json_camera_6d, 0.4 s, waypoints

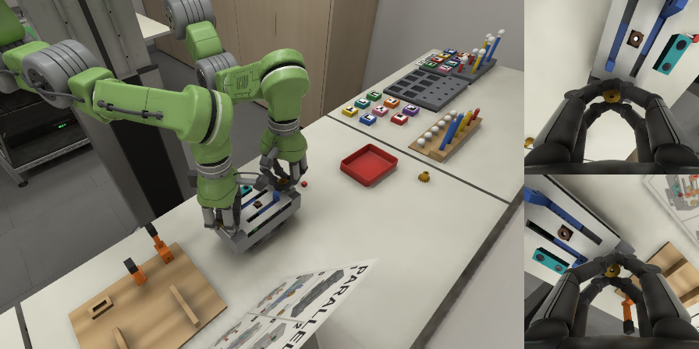R -72 96 604, 6 72 70, -15 70 -70, 0, tips 19 0 143, 18 8 148, -18 2 143, -18 -5 146. L 50 16 676, 5 72 70, -88 -30 38, 0, tips 20 7 146, 18 -1 144, -18 -5 145, -18 4 145. Base. Camera 582, -6 -72 -69
{"right": {"position": [-0.072, 0.096, 0.604], "rotation": [0.988, 0.063, -0.142, -0.145, 0.696, -0.704], "gripper": 0.000, "thumb": [0.019, 0.000, 0.143], "index": [0.018, 0.008, 0.148], "middle": [-0.018, 0.002, 0.143], "ring": [-0.018, -0.005, 0.146]}, "left": {"position": [0.050, 0.016, 0.676], "rotation": [-0.476, 0.630, -0.613, -0.878, -0.298, 0.375], "gripper": 0.000, "thumb": [0.020, 0.007, 0.146], "index": [0.018, -0.001, 0.144], "middle": [-0.018, -0.005, 0.145], "ring": [-0.018, 0.004, 0.145]}, "base": [0.000, 0.000, 0.000]}

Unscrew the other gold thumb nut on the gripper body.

{"right": {"position": [-0.071, 0.089, 0.597], "rotation": [0.839, 0.346, -0.419, -0.541, 0.608, -0.581], "gripper": 0.007, "thumb": [0.019, -0.013, 0.146], "index": [0.018, 0.013, 0.146], "middle": [-0.018, 0.013, 0.146], "ring": [-0.018, -0.013, 0.146]}, "left": {"position": [0.049, 0.011, 0.669], "rotation": [-0.775, 0.467, -0.426, -0.629, -0.514, 0.583], "gripper": 0.007, "thumb": [0.018, 0.013, 0.146], "index": [0.018, -0.013, 0.146], "middle": [-0.018, -0.013, 0.146], "ring": [-0.018, 0.013, 0.146]}, "base": [0.000, 0.000, 0.000]}
